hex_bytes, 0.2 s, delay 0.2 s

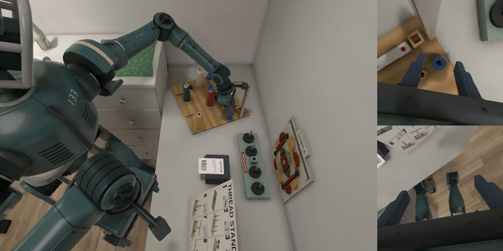R -123 484 104, 0 100 0, -41 0 -91, 110. L 178 788 637, 31 94 -13, -40 0 -92, 49. Base. Camera 858, -3 82 57, 100 4 0

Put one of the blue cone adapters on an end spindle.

8008008008008008000007C980A8848008008008D3800800800
